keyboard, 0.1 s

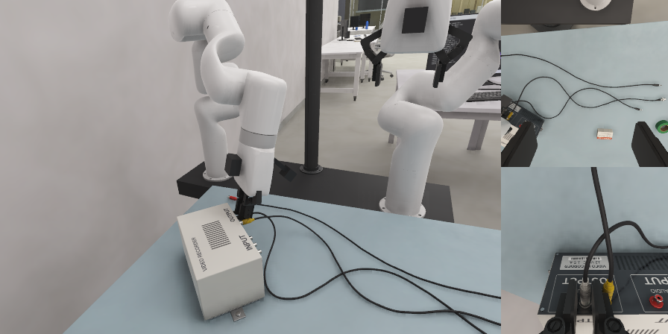R -40 369 548, -24 96 -10, 38 0 -93, 15. L 281 118 563, 0 100 0, 89 0 -46, 89. Camera 1283, -3 44 90, 100 7 0

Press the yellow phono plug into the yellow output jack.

R> z10
